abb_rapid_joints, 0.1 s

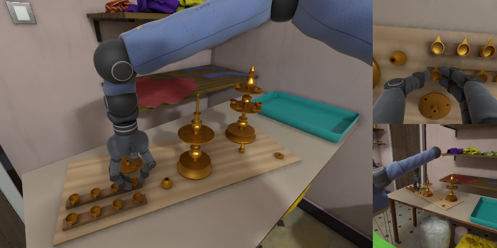R joints 109 16 -113 104 -69 14 97, 718 37 43, 0 0 -100, 17 98 0, 19, tips 0 -22 177, 15 20 179, -15 20 179. Torso joints 571. Camera 282 136 478, 73 -48 -49, -55 -84 2
MoveAbsJ [109.1,15.6,-112.9,103.6,-68.5,13.6,96.9], vmax, fine, tool0;
g_MoveTo 19.3;
Set_thumb [0.0,-22.1,177.2];
Set_index [15.2,19.7,178.7];
Set_middle [-15.2,19.8,178.5];
Set_torso [570.8];

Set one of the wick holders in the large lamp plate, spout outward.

MoveAbsJ [109.1,15.6,-113.0,103.6,-68.5,13.6,96.9], vmax, fine, tool0;
g_MoveTo 4.9;
Set_thumb [0.0,-17.0,175.2];
Set_index [15.2,16.7,177.7];
Set_middle [-15.2,17.8,177.5];
